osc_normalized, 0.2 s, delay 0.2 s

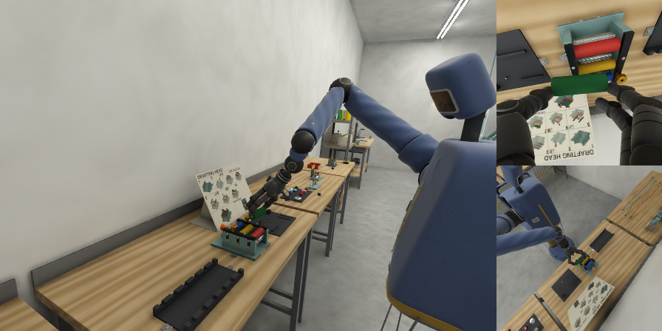R 708 26 1033, 54 9 -84, 6 99 14, 82, tips 0 -56 177, 15 56 178, -15 41 177. Base. Camera 124 909 1455, 58 -79 -21, -80 -60 5

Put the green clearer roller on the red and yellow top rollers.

[-0.007, 0.036, -0.103, -0.006, -0.006, 0.025, 0.12, 0.000, 0.000, 0.000, 0.000, 0.000, 0.000, 0.000, 0.000, 0.000, 0.000, 0.000, 0.000]
